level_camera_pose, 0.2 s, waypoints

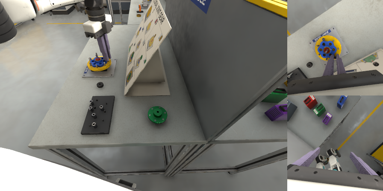R 391 157 63, 0 100 0, 57 0 -82, 128. L -179 329 532, 0 100 0, 35 0 94, 11. Base. Head 15 49. Camera 386, 0 76 65, 100 0 0
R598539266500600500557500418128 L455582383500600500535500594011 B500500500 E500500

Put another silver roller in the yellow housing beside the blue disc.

L455582383500600500535500594026
